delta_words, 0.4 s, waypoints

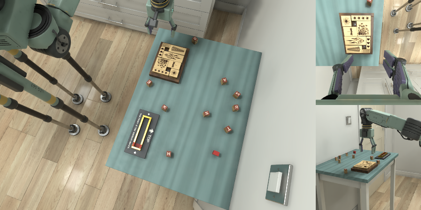R -24 678 526, 0 100 0, -95 0 32, 80. Base. Camera 832, -6 95 30, 100 6 0

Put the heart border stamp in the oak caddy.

done
